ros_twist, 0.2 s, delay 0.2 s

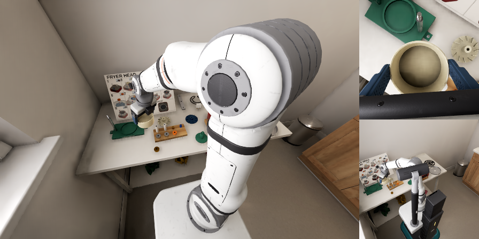R 476 202 173, 26 19 -95, 59 -80 0, 93. Base. Head -14 46. Camera 2 131 608, 68 -17 -72, -24 -97 0

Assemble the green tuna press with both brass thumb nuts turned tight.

twist: {linear: {x: 0.031, y: 0.199, z: -0.093}, angular: {x: 0.01, y: -0.01, z: 0.68}}
gripper: {position: 0.084}
cmd_vel: {linear: {x: 0.000, y: 0.000}, angular: {z: 0.00}}
head: {pan: 0.00, tilt: 0.00}
